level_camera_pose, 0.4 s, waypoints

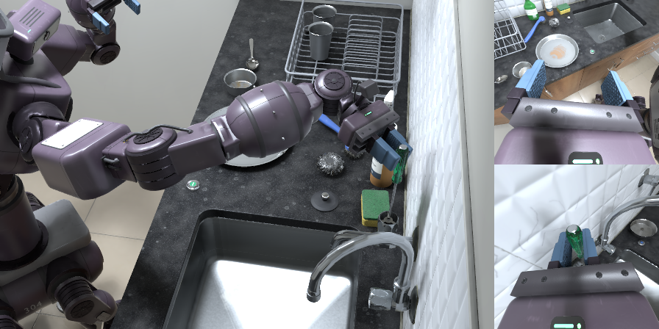R 240 794 835, 60 24 -77, -79 -1 -61, 21. L -356 893 1487, 70 37 -61, -69 11 -71, 94. Camera 1210, -2 69 72, 100 3 0
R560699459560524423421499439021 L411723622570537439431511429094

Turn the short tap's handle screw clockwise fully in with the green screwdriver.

R559699458594524475474500403001 L411724622570537439431511429094
